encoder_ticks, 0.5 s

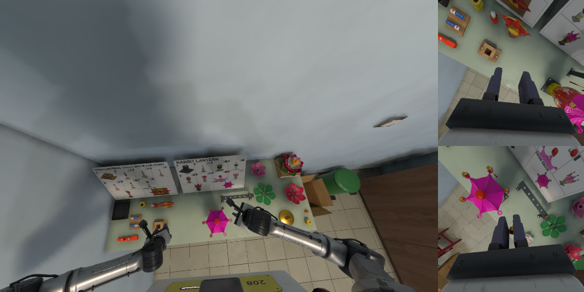R joints -3 38 -61 129 13 -71 7, 204 -90 304, 18 33 -93, 88 -48 0, 12. L joints -6 57 -75 122 -18 -72 -69, 147 280 239, 38 16 -91, 39 -92 0, 34. Torso joints 732. Base. Camera 219 -4 1058, 40 -2 -91, -6 -100 0
2019,2485,1353,3511,2193,1240,2125,12,1980,2692,1192,3437,1843,1223,1265,34,732,0,0,2048

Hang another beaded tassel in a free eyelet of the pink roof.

1937,2390,1256,3492,2023,1208,2134,8,1980,2692,1192,3437,1843,1223,1265,34,732,0,0,2048
